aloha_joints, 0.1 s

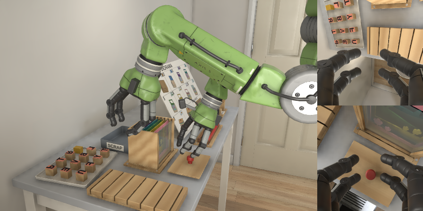R joints -37 -13 5 112 26 -95 125, 399 24 63, 37 21 -91, 50 -87 0, 34, tips 18 -25 147, 18 25 147, -18 25 147, -18 -25 147. L joints 2 -27 57 88 142 117 138, 505 207 190, 39 0 -92, -92 2 -39, 30, tips 19 23 146, 18 -23 147, -18 -23 146, -18 23 146. Torso joints 800. Base. Camera 189 748 427, 37 -88 -29, -92 -39 1
[0.030, -0.469, 0.998, 1.535, 2.471, 2.044, 2.412, 0.23, 0.019, 0.023, 0.146, 0.018, -0.023, 0.147, -0.018, -0.023, 0.146, -0.018, 0.023, 0.146, -0.639, -0.224, 0.095, 1.949, 0.450, -1.658, 2.183, 0.27, 0.018, -0.025, 0.147, 0.018, 0.025, 0.147, -0.018, 0.025, 0.147, -0.018, -0.025, 0.147, 0.800, 0.000, 0.000, 0.000]

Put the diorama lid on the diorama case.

[0.030, -0.469, 0.997, 1.535, 2.471, 2.043, 2.414, 0.23, 0.019, 0.023, 0.146, 0.018, -0.023, 0.147, -0.018, -0.024, 0.146, -0.018, 0.022, 0.147, -0.639, -0.214, 0.070, 1.908, 0.421, -1.584, 2.151, 0.27, 0.018, -0.025, 0.146, 0.018, 0.025, 0.147, -0.018, 0.025, 0.147, -0.018, -0.025, 0.147, 0.801, 0.000, 0.000, 0.000]
